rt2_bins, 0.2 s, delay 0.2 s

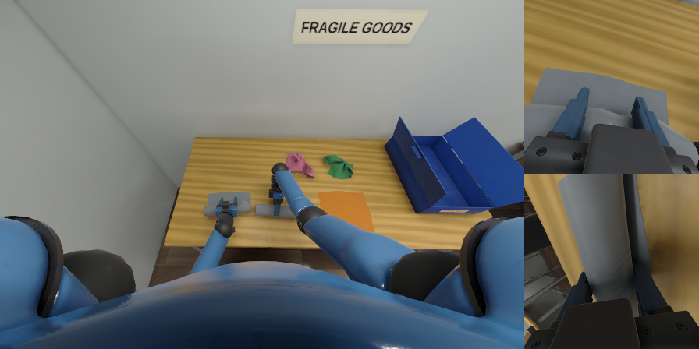R 425 -76 33, -56 4 -83, 82 -7 -56, 55. L 468 172 58, 82 8 -57, 9 -100 0, 60. Base. Head 0 58. Camera 98 0 902, 53 0 -85, 0 -100 0

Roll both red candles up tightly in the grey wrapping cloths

0 128 128 128 128 128 128 128 134 128 127 128 128 128 91 128 128 128 128 128
